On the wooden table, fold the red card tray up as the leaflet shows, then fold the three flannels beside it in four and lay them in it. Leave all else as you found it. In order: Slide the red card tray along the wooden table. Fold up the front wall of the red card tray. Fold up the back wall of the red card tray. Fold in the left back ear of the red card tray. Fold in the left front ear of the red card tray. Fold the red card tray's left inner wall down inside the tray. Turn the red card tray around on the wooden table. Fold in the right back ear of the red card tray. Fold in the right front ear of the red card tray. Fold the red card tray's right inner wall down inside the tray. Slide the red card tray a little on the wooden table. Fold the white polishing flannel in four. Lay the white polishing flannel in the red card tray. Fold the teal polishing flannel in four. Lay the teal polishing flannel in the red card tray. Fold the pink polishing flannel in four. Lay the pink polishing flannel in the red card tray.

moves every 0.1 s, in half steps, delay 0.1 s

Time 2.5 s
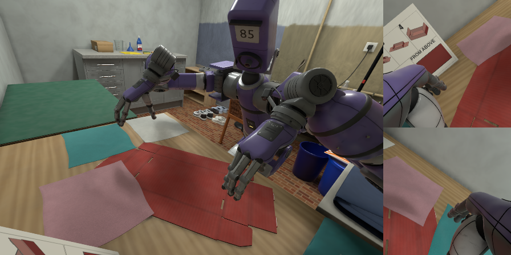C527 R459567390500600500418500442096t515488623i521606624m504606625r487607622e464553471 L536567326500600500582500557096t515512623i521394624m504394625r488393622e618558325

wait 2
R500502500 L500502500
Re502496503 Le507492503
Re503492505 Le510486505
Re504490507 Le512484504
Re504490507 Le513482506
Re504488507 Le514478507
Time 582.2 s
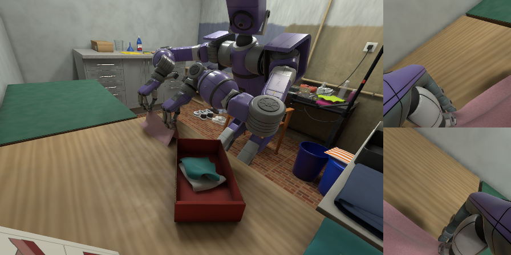C527 R456579446501600497426499433000t515537623i520549625m504549624r488547621e464529539 L485579410498600502581500559000t516462624i521449626m504448625r488453622e556546368

L500492500
hold
R500500500
hold
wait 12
R500496500 L500498500e501492497
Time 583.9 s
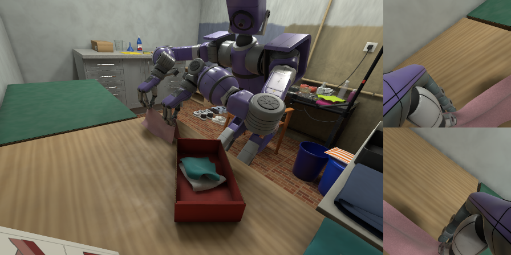C527 R456577446501600497426499433000t515537623i520549625m504549624r488547621e464528539 L485577410498600502581500559000t516462624i521448626m504449625r488453622e555545368

R504480502504500495500 L504482502504500495500e495484496
R505464504508498490500 L508464505508500490500e489480498
R506458506510498489500 L508458505510500489500e487478499
R507460507508500487500 L509460506510498489500e487466494
R520470516513500484500 L523472516512498485500e491454489
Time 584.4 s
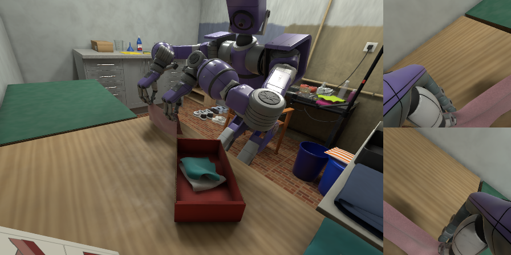C527 R457570447507600502426506433000t515537623i520549625m504549624r488547621e463525538 L487570411504600507581493559000t516462624i521448626m504449625r488453622e553541367

R535484528516500480500 L536484526516500480500e497452488
R541490530517500479500 L541490530517500479500e501454487
R541492530517500479500 L541490530519500478500e501454490
R541490530516500477500 L541490530519500478500e504454488
R542490532518502476500 L542492532519500478500e507458488
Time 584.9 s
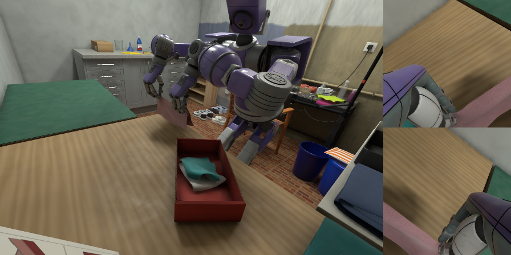C527 R467565454524596516429528435000t515537623i520549625m504549624r488547621e462521537 L496565418520596521577471557000t516462624i521448626m504448625r488453622e552528364

R542492532519502478500 L544492531519498478500e504476495
R540492529516500480500 L541492530517498479500
R537498528511500483500 L539498530513500484500
R536504529510500489500 L537504528508500490500
R536508529507500493500 L535508528506500494500
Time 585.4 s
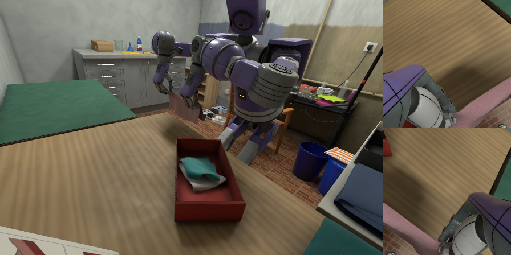C527 R479563463542586528436550441000t515537623i520549625m504549624r488547621e462520538 L508563427537586536569449551000t516462624i521448626m504448625r488453622e553524363

R536508529506502491500 L536508526507500493500
R534508526506502491500e506494517 L535508528507500493500
R535508528505500492500 L535508528507500493500
R535506528505500492500 L535508528507500493500t501484494
R534510526506500494500 L532510524506500494500
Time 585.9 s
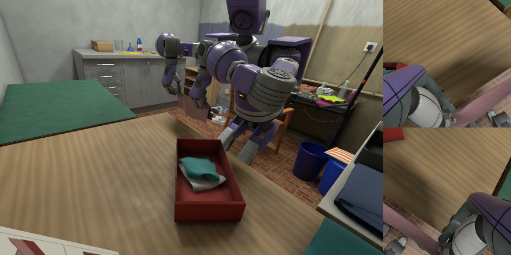C527 R489565471548581533440558445000t515537623i520550625m504549624r488547621e464520543 L518565435542581541566442548000t516462624i521448626m504448625r488453622e553527364

R520526516504500495500 L521526515502500496500
R508546505 L509544506
R501554502 L501554502
R501552502 L500552500
R501552502 L500552500
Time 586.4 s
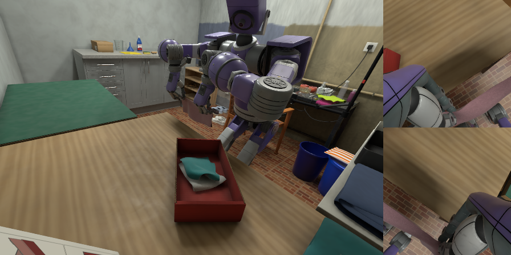C527 R494574475552578535442562447000t515537623i520550625m504549624r488547621e466523545 L523574439544579543564439547000t516462624i521448626m504448625r488453622e554533364

R499550498 L499550498
R487534492499500503500 L489534490
R475520483498500504500 L476520482499500503500e507498496
R470512479 L471512478498500504500
R470512479497500502500 L470510479
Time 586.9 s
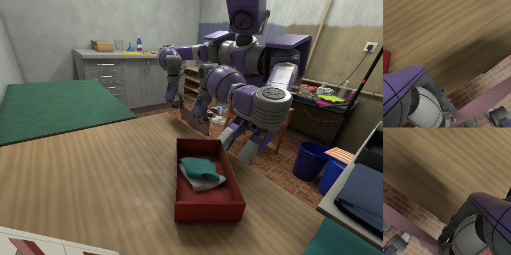C527 R491584473551579534442561446000t515537623i520550625m504549624r488547621e466528544 L521585437544579543564439547000t516462624i521448626m504448625r488453622e557538364

R471510481 L471512481
R470510479498500504500 L470512479497500502500
R469510477e491498479 L469510477
R468508476 L466508477
R466506477 L465506475
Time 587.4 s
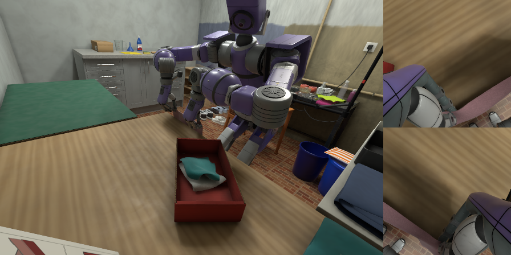C527 R482588466549581533440559445000t515537623i520550625m504549624r488547621e464529539 L511588430543581541565441548000t516462624i521448626m504448625r488453622e556538365

R465506475 L465506475498500501500
R465508475499500503500 L466506477
R465508475 L466506477
R466508477 L465506475499500503500
R468506476499498503500 L465506475
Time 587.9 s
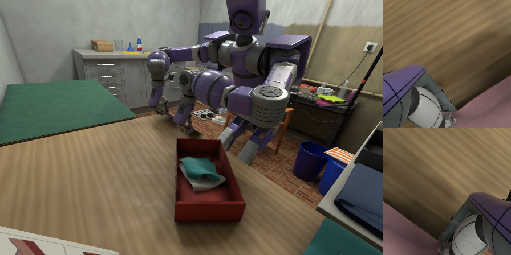C527 R473589460548581533440558445000t515537623i520550625m504549624r488547621e462530533 L503590424543581541565441548000t516462624i521448626m504448625r488453622e555538365

R466506477 L466508474498500501500
R465508475 L466508474
R465508475 L466508477
R466508477 L467506479498500501500
R468506476 L466506477
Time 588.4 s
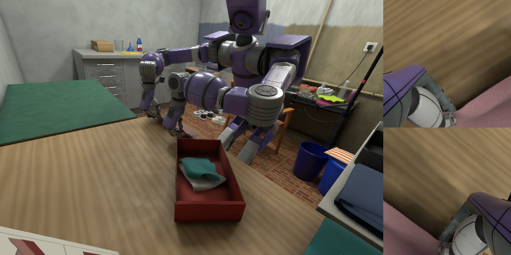C527 R464591453547582533440558445000t515537623i520550625m504549624r488547621e460532526 L493592417542581540566442549000t516462624i521448626m504448625r488453622e552538367

R469506477501500502500e495496470 L466508477497502499500
R468508476 L468508476
R466508477 L469508477
R467506479501498502500 L469508477
R468506476 L466508477
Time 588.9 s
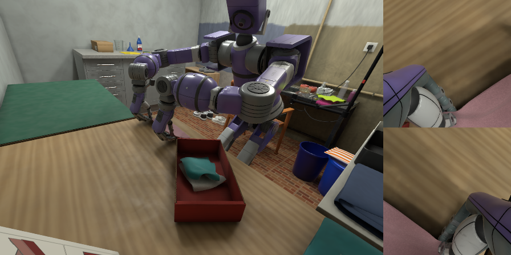C527 R454594447547581534440558445000t515537623i520550625m504549624r488547621e459532518 L484594411543582539566443549000t516461624i521448626m504448625r488453622e547537370

R468508476 L466508477
R470508479 L470506479
R481504489 L482504488
L494500494
hold
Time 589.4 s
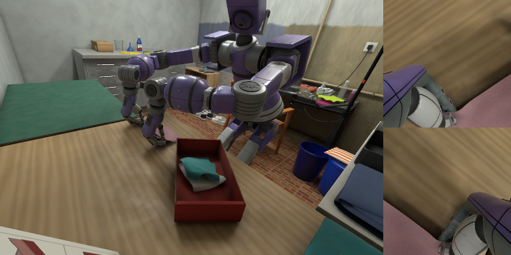C527 R446595441546581535440558445000t515537623i520550625m504549624r488547621e459533510 L476595405543582539566443549000t516461624i521448626m504448625r488453622e543537373

R500500500 L500500500
Rt502514495i500489496
R500500500t501506498i500498499m500505501r499507501 Lt500493497i499504498m500498499r499493501
Rt501491501i501517503m500518502r499518502 L503500501t499509500i500487501m500486500r499483501
Rt500480501i500527500m500523501r499527501 Lt499521501i500477500m500481500r499473500
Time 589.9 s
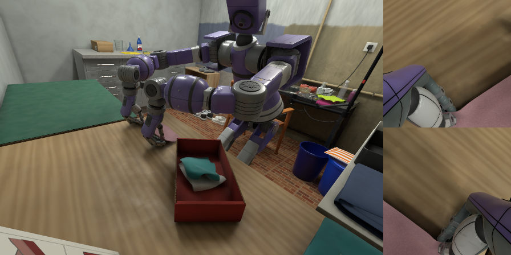C527 R446595441546582535440558445000t515537623i521549625m504551624r487550622e459533510 L476595405542582538566443549000t516461623i521447626m504446625r487450622e543537373

Rt500478501i500527500m500517500r500520500 L500500500t499524501i500477499m500478500r500479500
Rt500485500i500518498m500514500r501510498 Lt500516501i500484499m500482501r501489499
Rt500494500i500515498m500516501r501506499 Li500487499m500484500r501493499
Rt500499500i500513499m501516501r501507499 Li500489500m501486501r501493499
Ri500513499m501516501r500505500 Li500489500m501485501r500495500
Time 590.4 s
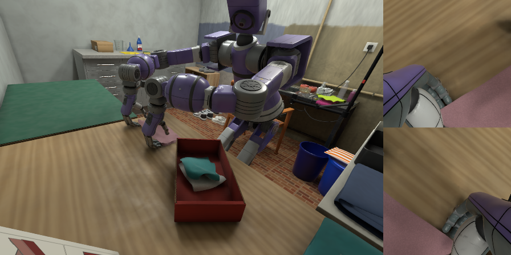C527 R447594441546582534439557445041t515516624i521573624m504571624r487574622e459533511 L476594406542582538566443549041t515484625i521427624m504429624r487425622e543537373

Ri500511500m501515501 Li500490501m501486502
Ri500510501m500514502 Li501490501m500487502
Rm500513502 L498510497i501490501m500487502
R498510501m500513502 Li501490501
Rm500513502 L499510498i501490501m500487502
R500510500i501509502m499513503
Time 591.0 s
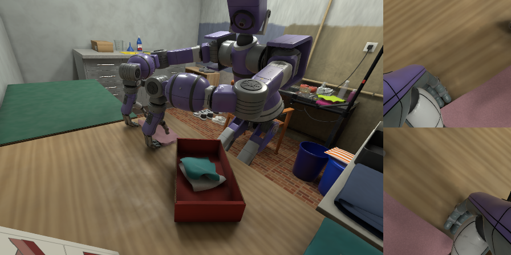C527 R447593442545582534439556444046t515516624i520578624m505577624r487578622e459532511 L476594406542582538566444549045t515484625i521424625m505424624r487422622e543537373

R501510502 L502510499i501490501m499487503
Li501490501r500501500
R501512502 L502510499
R502512503i502507501 L503510501
R503510505 L503508501
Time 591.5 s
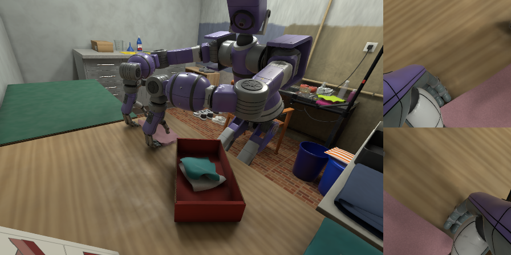C527 R447593442545583534439556444048t515516624i520579626m504579625r487578622e459532511 L477593406542583538567444549048t515484625i521421625m504421625r487422622e544537373

R503510505m499509502 L503508501m499490502
R505510504i502505500 L504508502m499491502
R506510506i501503500m499506501 L506508501i501495501m499492502
R506508506m499505501 L507506503m499494502
R507508507i500501500m499503501 L507506503i501498500m499495501
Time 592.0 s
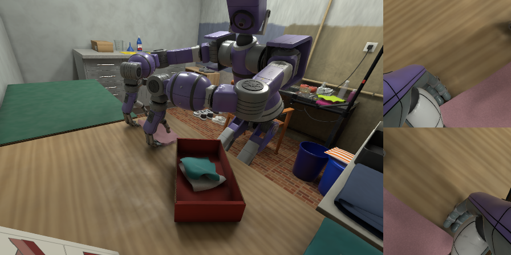C527 R448592442545583534439556444052t515516624i522582626m504583626r487578622e459532513 L477592407542583538567444549051t515484625i521418626m504418626r487422622e544536372

Ri500499500m499502501 Li501499500m499497501
R503508505i500498500m500500501 Li501501499m499499500
R498506501i500497499m500499500 L500506500i500502499m499500500
R493502497i500497499m500499500 L495502496i500503499m499501500
R487494492i499497500m500499500 L489496490i499504500m500501500
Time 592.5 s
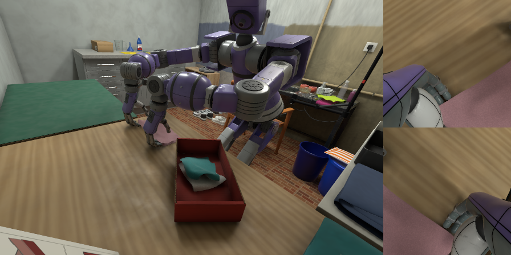C527 R448592443545582535439557444049t515516624i522580625m504580626r487578622e459532513 L477593407542582538566444549050t515484625i522419625m503418626r487422622e544537372

R481488486 L481488486m500501500
R475482480m500497499 L474480481m501503499
R471480481i500499500 L471478481m501503499
R481486486 L482488488m501503499
R495496496 L495496496
